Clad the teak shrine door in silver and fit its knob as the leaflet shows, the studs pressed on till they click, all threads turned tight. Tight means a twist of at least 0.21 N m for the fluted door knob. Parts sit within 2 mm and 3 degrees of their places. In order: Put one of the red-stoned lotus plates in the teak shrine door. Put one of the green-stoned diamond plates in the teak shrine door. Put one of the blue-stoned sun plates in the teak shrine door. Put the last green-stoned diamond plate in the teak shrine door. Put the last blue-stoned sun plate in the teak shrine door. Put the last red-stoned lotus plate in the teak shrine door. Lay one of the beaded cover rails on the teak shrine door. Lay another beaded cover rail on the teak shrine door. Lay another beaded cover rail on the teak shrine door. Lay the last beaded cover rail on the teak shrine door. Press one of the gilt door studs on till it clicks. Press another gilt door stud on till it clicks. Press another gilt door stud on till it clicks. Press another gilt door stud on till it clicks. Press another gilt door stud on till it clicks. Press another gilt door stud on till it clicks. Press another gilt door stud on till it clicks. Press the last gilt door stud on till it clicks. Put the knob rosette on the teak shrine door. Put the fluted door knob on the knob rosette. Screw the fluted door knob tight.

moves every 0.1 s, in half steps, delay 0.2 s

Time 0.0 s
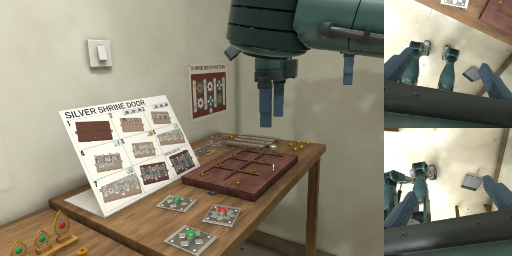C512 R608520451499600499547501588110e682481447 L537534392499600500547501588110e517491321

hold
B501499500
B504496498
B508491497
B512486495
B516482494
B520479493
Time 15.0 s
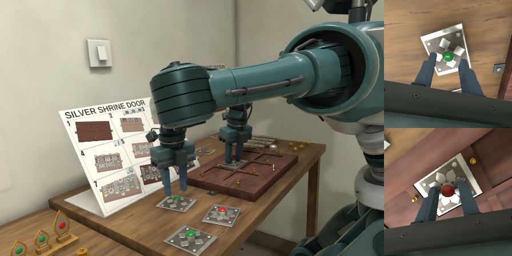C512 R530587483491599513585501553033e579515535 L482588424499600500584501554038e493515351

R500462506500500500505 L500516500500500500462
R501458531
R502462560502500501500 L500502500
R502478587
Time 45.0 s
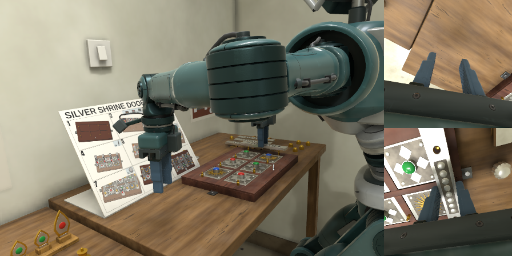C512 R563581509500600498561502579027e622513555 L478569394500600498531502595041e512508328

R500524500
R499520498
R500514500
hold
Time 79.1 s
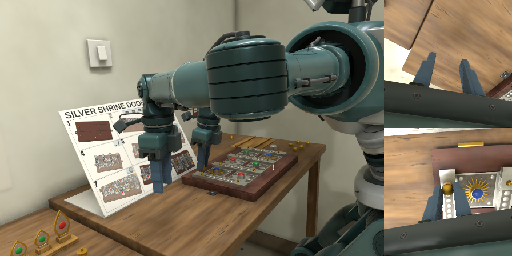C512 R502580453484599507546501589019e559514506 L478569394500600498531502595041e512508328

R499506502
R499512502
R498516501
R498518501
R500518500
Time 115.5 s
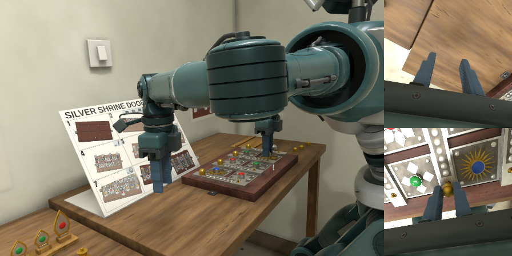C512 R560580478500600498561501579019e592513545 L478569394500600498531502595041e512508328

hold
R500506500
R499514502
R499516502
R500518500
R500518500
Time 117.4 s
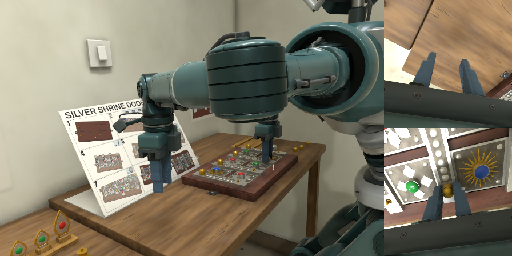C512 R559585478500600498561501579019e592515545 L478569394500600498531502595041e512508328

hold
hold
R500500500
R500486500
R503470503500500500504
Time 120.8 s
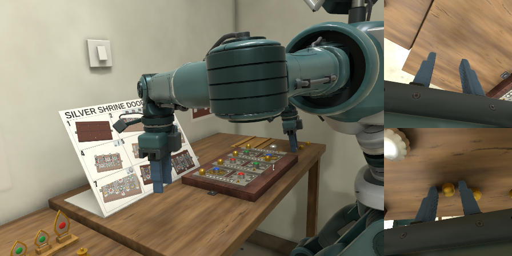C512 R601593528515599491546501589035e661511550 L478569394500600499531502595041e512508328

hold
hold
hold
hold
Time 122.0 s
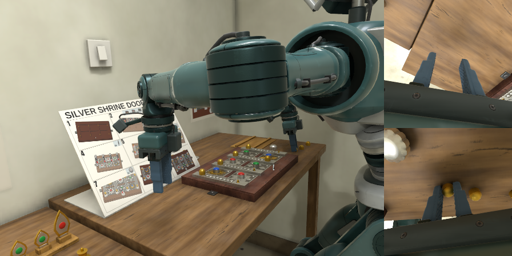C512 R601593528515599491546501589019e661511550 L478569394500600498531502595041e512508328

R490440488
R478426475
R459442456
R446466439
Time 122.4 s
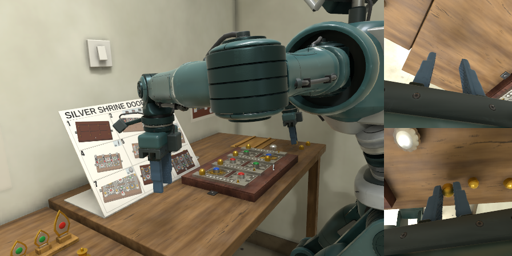C512 R599583526514599492546501589019e662510550 L478569394500600498531502595041e512508328

R437486429e394490528
R434496426e384492519
R434504428e381498509
R440508433e391504500
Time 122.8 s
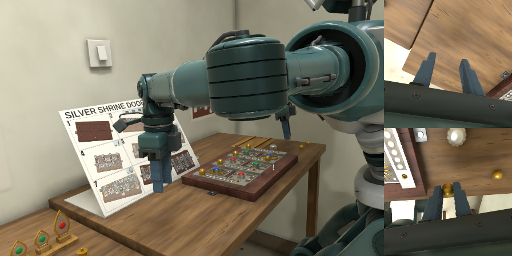C512 R587576512515598491546501589019e645507555 L478569394500600498531502595041e512508328

R458516452e424506496
R480522475
R493516492
hold
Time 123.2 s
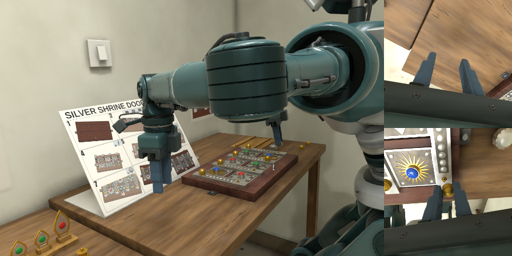C512 R576579499515598491546501589019e620508555 L478569394500600498531502595041e512508328

hold
hold
R498508501498500501500
R498514501
R501516502
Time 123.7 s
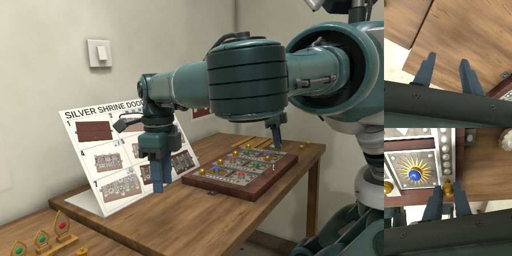C512 R576580499515598491546501589019e620509555 L478569394500600498531502595041e512508328

R501518502
R500518500
R500518500
R498518501
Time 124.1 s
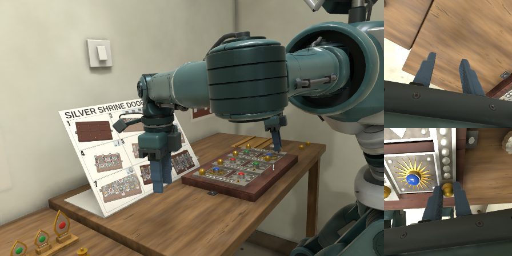C512 R576584499515598490546502589019e620511555 L478569394500600499531502595041e512508328

R500522500
hold
R500516500
R500506500
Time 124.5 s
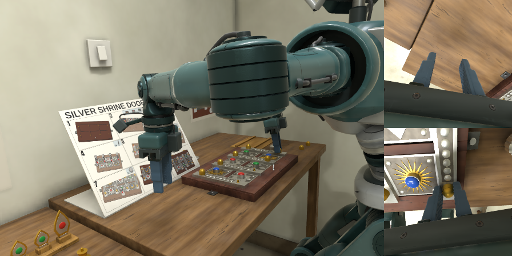C512 R575585499515598490546502589019e620512555 L478569394500600499531501595041e512508328

R500494500
R500492500
hold
hold
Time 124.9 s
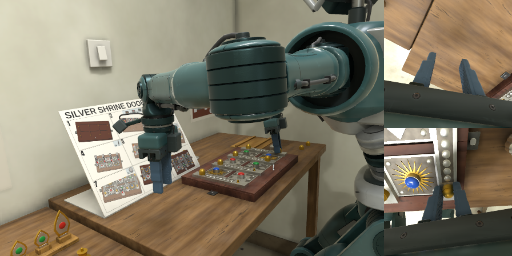C512 R575585499515598490546502589019e620512555 L478569394500600498531502595041e512508328

hold
R500492500500500500512
hold
hold
hold
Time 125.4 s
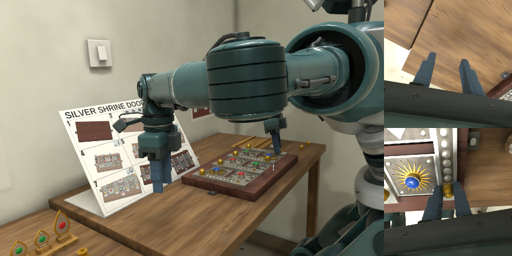C512 R575584499515598490546502589025e620511555 L478569394500600498531502595041e512508328

R500500500
R500484500
R504468505500500500504
R523470522501502502500
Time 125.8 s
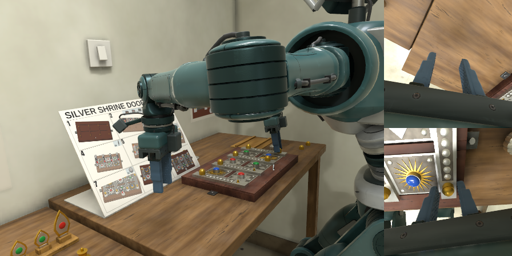C512 R575583499515598490546502589031e620510555 L478569394500600498531502595041e512508328

R543478543
R559488563503504503500
R570496573504506505500
R573500576504508505500
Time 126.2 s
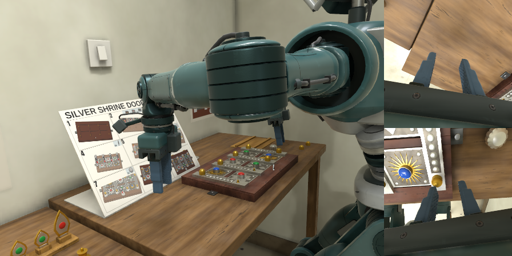C512 R582577506513599490547502588035e637508556 L478569394500600499531502595041e512508328

R573502576506510506500
R573502576506510506500
R573500574506510506500
R571500576506510506500
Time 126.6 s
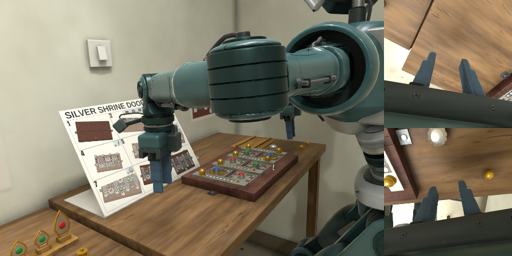C512 R598577523507600494553502585035e668509546 L478569394500600499531501595041e512508328

R571502576506510506500e592508424
R571506575504508507500e573510430
R565512568504506505500e551508442
R546522547e529506466
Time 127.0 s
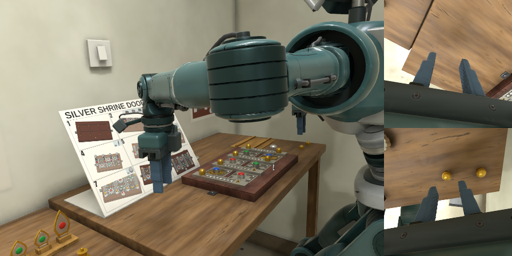C512 R612577538502600497558501581035e685510534 L478569394500600499531501595041e512508328

R520526523502502501500e509500489
R507518508
hold
hold
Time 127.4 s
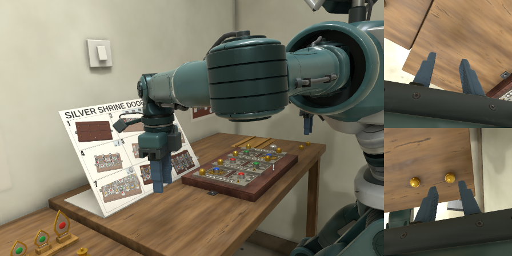C512 R622581549499600499561501579035e693511525 L478569394500600499531502595041e512508328

hold
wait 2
R498500499
hold
hold
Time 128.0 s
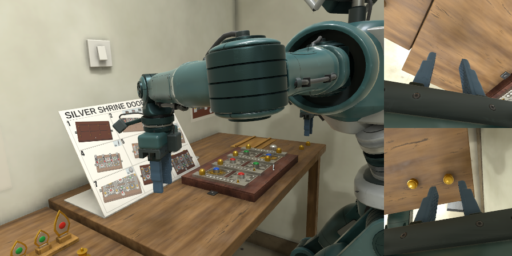C512 R623582549499600500561501579035e693511526 L478569394500600498531502595041e512508328

hold
R501512502
R502524501
R502538501
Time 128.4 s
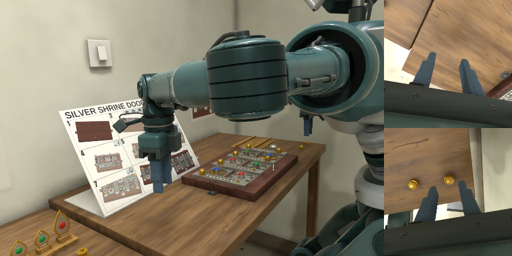C512 R622582549499600500561501579035e693511526 L478569394500600498531502595041e512508328

R501546502
R500540500
R500524500
R502510499
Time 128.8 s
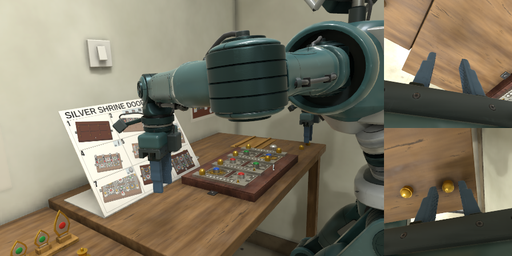C512 R623592549499600499561501579035e690510529 L478569394500600498531502595041e512508328

hold
R500500500
R498500501500500500465
hold
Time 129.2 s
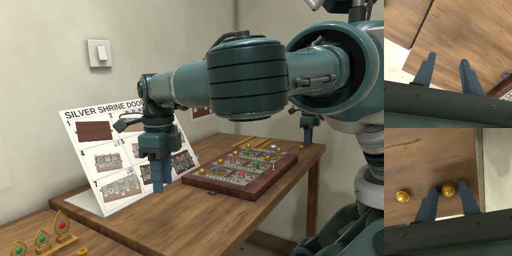C512 R623593549499600500561501579035e690510529 L478569394500600498531502595041e512508328

R500500500
hold
hold
hold
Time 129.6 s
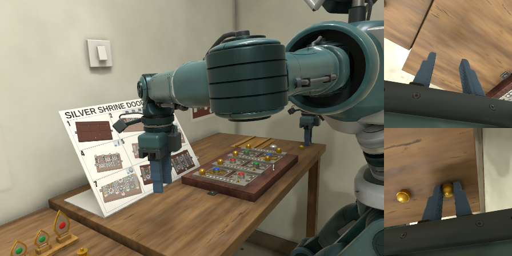C512 R623593549499600500561501579019e690510529 L478569394500600498531502595041e512508328

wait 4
R500498500
R500482500
R498460499e510508486
R488436487
R471424473
R451444456499500498500
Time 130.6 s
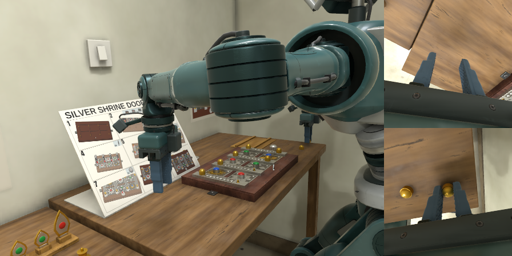C512 R623589549499600500561501579019e691510527 L478569394500600498531502595041e512508328

R432472441
R424490435
R423498432500500500500
R422500430
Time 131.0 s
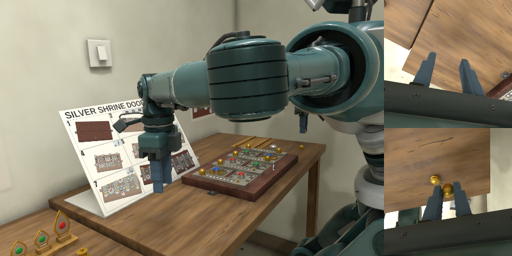C512 R610577538500600499561501579019e682509537 L478569394500600498531502595041e512508328

R422500430
R423500427e378488554 Le502500499
R427498424
R429498424
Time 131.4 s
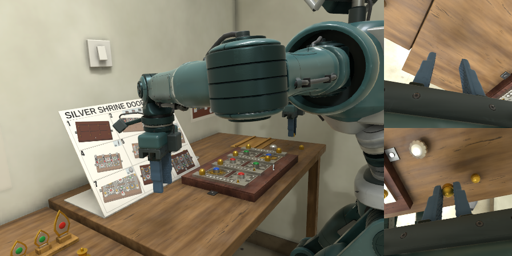C512 R593577522500600499561501579019e658508551 L478569394500600498531502595041e512508328

R430500423
R434500420
R437500417e365496489
R438500414
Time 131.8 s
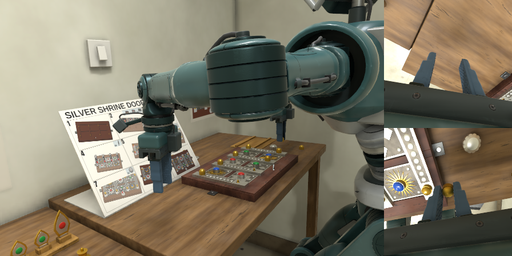C512 R579576507501600499561501579019e635507556 L478569394500600498531502595041e512508328

R440500414
R442500413
R442500413499500502500
R442500413
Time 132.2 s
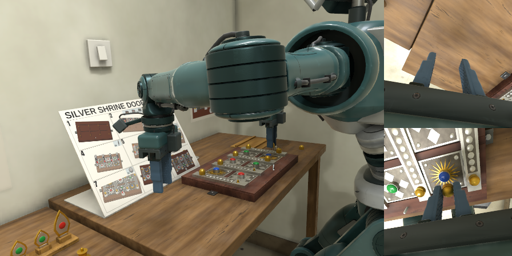C512 R564577486501600499561500579019e598508549 L478569394500600498531502595041e512508328

R442500413
R443502415
R446506420
R462516445
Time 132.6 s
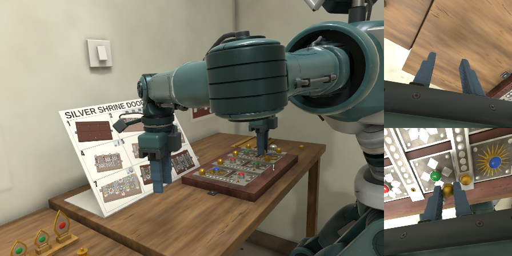C512 R552577469501600498561501579019e582510538 L478569394500600498531502595041e512508328

R479522471
R491516490
hold
hold
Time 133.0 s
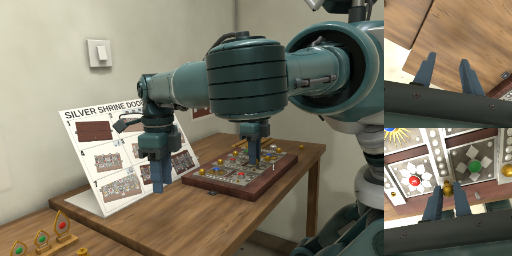C512 R543580456501600498561501579019e571513527 L478569394500600498531502595041e512508328

hold
R500500500
R500502500
R500506500
R499512502
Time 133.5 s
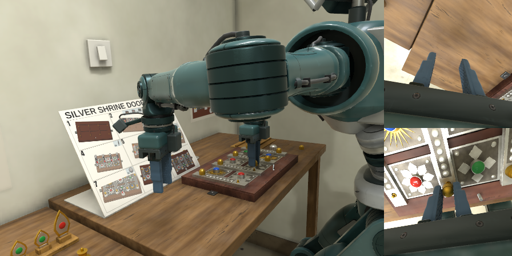C512 R543580456500600498561501579019e571514526 L478569394500600498531502595041e512508328

R499516502
R500518500
R500518500
R500516500
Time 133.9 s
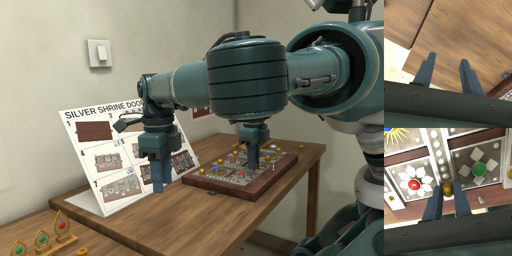C512 R543584456500600498561502579019e571515526 L478569394500600498531502595041e512508328

R500518500
R500522500
hold
hold
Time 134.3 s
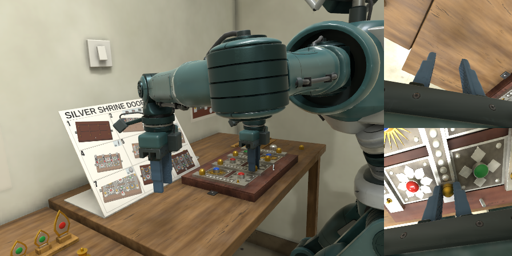C512 R543585456500600498561502579019e571516526 L478569394499600499531502595041e512508328

R500506500
R500494500
R500492500
hold
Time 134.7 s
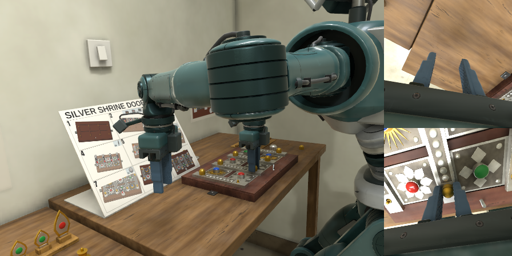C512 R543585456500600498561501579019e571516526 L478569394500600498531502595041e512508328

hold
hold
R500492500500500500512
hold
hold
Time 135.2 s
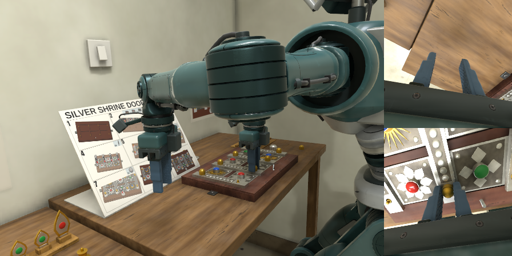C512 R543585456500600498561501579019e571516526 L478569394500600498531502595041e512508328

hold
R501498502
R501484502
R504470505500500500504
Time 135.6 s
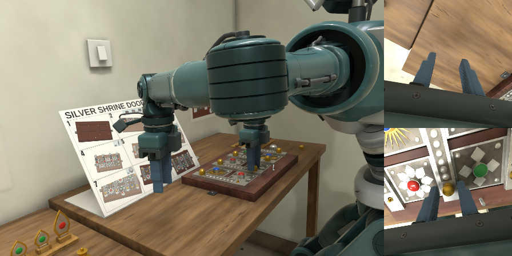C512 R543584456500600498561502579031e571515526 L478569394500600498531502595041e512508328

R518470526
R532476551500498500500
R548488573500494500500e562478565
R555496586502492499500
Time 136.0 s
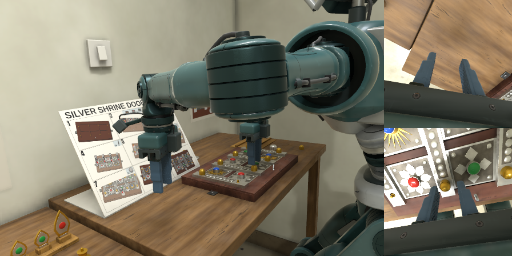C512 R545579459500600498561502579031e573512529 L478569394500600499531501595041e512508328

R558500587502490499500
R559502589501488498500
R559500589499488498500
R559500591500488500500
